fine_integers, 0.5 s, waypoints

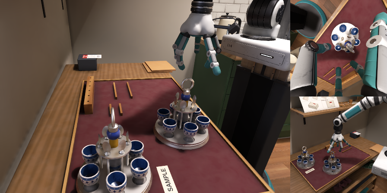R 518 124 246, 0 0 -100, 90 -44 0, 72, tips 0 -45 147, 112 -36 130, 24 38 147, -25 34 146, -112 -36 130. Base. Camera 937 601 431, -42 -79 -45, -89 45 4
51823,12398,24555,26642,16633,4,7205,0,-4519,14668,11201,-3636,12999,2376,3813,14671,-2483,3382,14629,-11193,-3645,13003,0,0,0

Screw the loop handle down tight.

49727,-1511,27181,28964,12175,-3,8814,0,-5195,14665,11288,-3657,12893,3061,4219,14613,-3041,4252,14651,-11329,-3681,12863,43,-41,-1
